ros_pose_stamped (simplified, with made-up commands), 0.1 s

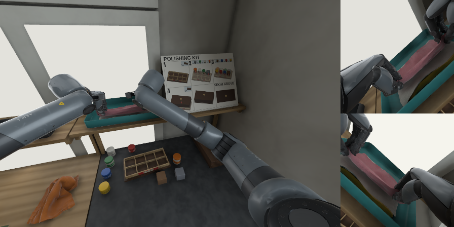R 707 -152 407, 22 0 -98, 98 0 22, 0, tips 16 39 124, 24 52 125, 6 53 125, -13 48 121. L 739 26 410, 21 -8 -98, -92 32 -22, 0, tips 17 -31 123, 23 -46 123, 6 -46 124, -13 -48 121. Base. Head -25 32. Camera 131 -38 721, 77 -36 -53, -42 -91 0
right_pose: {position: {x: 0.7073, y: -0.1523, z: 0.4071}, orientation: {x: 0.702, y: 0.703, z: 0.078, w: 0.079}}
right_gripper: {position: 0.0000}
right_thumb: {thumb_x: 0.0157, thumb_y: 0.0390, thumb_z: 0.1243}
right_index: {index_x: 0.0239, index_y: 0.0518, index_z: 0.1253}
right_middle: {middle_x: 0.0056, middle_y: 0.0530, middle_z: 0.1253}
right_ring: {ring_x: -0.0126, ring_y: 0.0480, ring_z: 0.1213}
left_pose: {position: {x: 0.7386, y: 0.0260, z: 0.4097}, orientation: {x: -0.575, y: 0.811, z: -0.092, w: 0.063}}
left_gripper: {position: 0.0000}
left_thumb: {thumb_x: 0.0169, thumb_y: -0.0312, thumb_z: 0.1227}
left_index: {index_x: 0.0234, index_y: -0.0460, index_z: 0.1234}
left_middle: {middle_x: 0.0056, middle_y: -0.0459, middle_z: 0.1242}
left_ring: {ring_x: -0.0126, ring_y: -0.0476, ring_z: 0.1211}
base: {forward: 0.0000, left: 0.0000, turn_left: 0.000}
head: {pan: -0.438, tilt: 0.559}

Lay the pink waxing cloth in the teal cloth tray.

right_pose: {position: {x: 0.7049, y: -0.1529, z: 0.4069}, orientation: {x: 0.700, y: 0.707, z: 0.074, w: 0.071}}
right_thumb: {thumb_x: 0.0206, thumb_y: 0.0693, thumb_z: 0.1107}
right_index: {index_x: 0.0219, index_y: 0.0340, index_z: 0.1173}
right_middle: {middle_x: 0.0056, middle_y: 0.0443, middle_z: 0.1205}
right_ring: {ring_x: -0.0122, ring_y: 0.0487, ring_z: 0.1212}
left_pose: {position: {x: 0.7366, y: 0.0264, z: 0.4095}, orientation: {x: -0.575, y: 0.811, z: -0.087, w: 0.060}}
left_thumb: {thumb_x: 0.0199, thumb_y: -0.0544, thumb_z: 0.1143}
left_index: {index_x: 0.0223, index_y: -0.0327, index_z: 0.1175}
left_middle: {middle_x: 0.0056, middle_y: -0.0401, middle_z: 0.1206}
left_ring: {ring_x: -0.0131, ring_y: -0.0481, ring_z: 0.1211}
